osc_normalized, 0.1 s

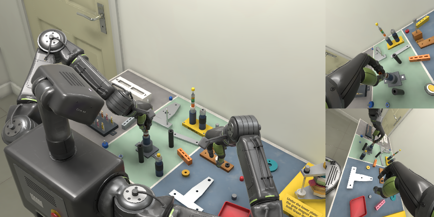R 374 -231 1005, 0 0 -100, 46 89 0, 15, tips 15 25 125, 15 68 126, 6 43 74, -10 40 66, -21 39 60. L 425 96 920, 6 1 -100, -98 -20 -6, 2, tips 15 -38 124, 23 -51 125, 6 -59 125, -10 -43 56, -22 -42 51. Base. Camera -405 -712 1926, 59 51 -62, 63 -77 -3

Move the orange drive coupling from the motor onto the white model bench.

[0.000, 0.000, 0.000, 0.000, 0.000, 0.000, 0.67, 0.000, 0.000, 0.000, 0.000, 0.000, 0.000, 0.000, 0.000, 0.000, 0.000, 0.000, 0.000, 0.000, 0.000, 0.000, -0.001, -0.001, 0.004, -0.001, -0.001, -0.137, 1.00, 0.000, 0.006, 0.006, 0.000, 0.000, 0.000, 0.000, 0.000, 0.000, 0.000, 0.000, 0.000, 0.000, 0.000, 0.000, 0.000, 0.000, 0.000]
